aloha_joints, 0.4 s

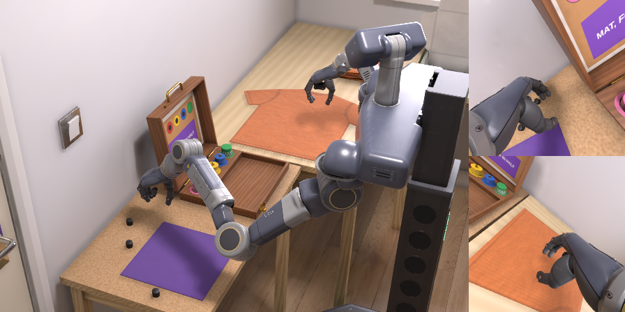R joints 96 54 -41 106 68 -104 -16, 337 -487 913, 0 0 -100, 100 0 0, 40, tips 15 19 124, 24 74 125, 6 75 125, -10 40 66, -22 39 60. L joints 24 59 -54 76 29 -80 32, 638 147 829, 0 0 -100, -100 0 0, 48, tips 15 -15 124, 24 -78 125, 6 -78 125, -10 -41 65, -21 -39 60. Torso joints 456. Base. Camera -210 1527 2030, 33 -77 -55, -92 -40 0
[0.419, 1.038, -0.945, 1.332, 0.504, -1.404, 0.557, 0.50, 0.015, -0.015, 0.124, 0.024, -0.078, 0.125, 0.006, -0.078, 0.125, -0.010, -0.041, 0.065, -0.021, -0.039, 0.060, 1.675, 0.942, -0.713, 1.857, 1.184, -1.811, -0.273, 0.42, 0.015, 0.019, 0.124, 0.024, 0.074, 0.125, 0.006, 0.075, 0.125, -0.010, 0.040, 0.066, -0.022, 0.039, 0.060, 0.456, 0.000, 0.000, 0.000]

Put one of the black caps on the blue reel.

[0.408, 1.113, -0.881, 1.027, 0.578, -1.221, 0.360, 0.50, 0.015, -0.015, 0.124, 0.024, -0.078, 0.125, 0.006, -0.079, 0.125, -0.010, -0.041, 0.066, -0.022, -0.039, 0.059, 1.676, 0.942, -0.713, 1.857, 1.185, -1.812, -0.273, 0.42, 0.015, 0.019, 0.124, 0.024, 0.074, 0.125, 0.006, 0.075, 0.125, -0.010, 0.040, 0.065, -0.021, 0.038, 0.060, 0.456, 0.000, 0.000, 0.000]
